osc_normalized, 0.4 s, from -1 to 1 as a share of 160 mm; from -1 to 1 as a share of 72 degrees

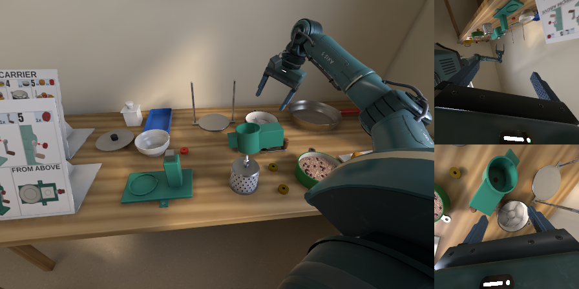R 478 -553 176, 22 18 -96, 92 27 26, 85. L 341 299 294, 27 -94 -23, 90 16 41, 110. Base. Head -36 39. Camera 99 -50 466, 63 -46 -63, -59 -81 0

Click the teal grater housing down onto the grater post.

[-0.122, -0.053, -0.099, 0.142, 0.056, -0.174, -0.55, 0.000, 0.000, 0.000, 0.000, 0.000, 0.000, -1.00, 0.000, 0.000, 0.000, 0.000, 0.000]
